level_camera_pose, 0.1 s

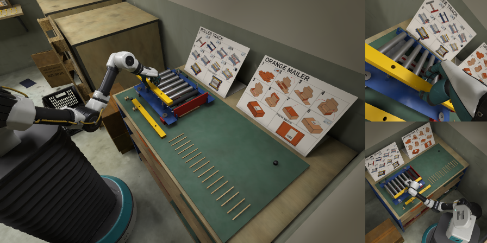R -205 610 852, 0 100 0, 82 0 58, 22, tips 14 28 124, 24 64 125, 6 65 125, -10 43 56, -22 42 51. Base. Camera 757, -5 73 68, 100 6 0
R449652463500600500582500558022t500500500i500500500m500500500r500500500l500500500 B500500500

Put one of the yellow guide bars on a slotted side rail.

R449656462500600501583499556007t503531488i498484495m499486494r500499500
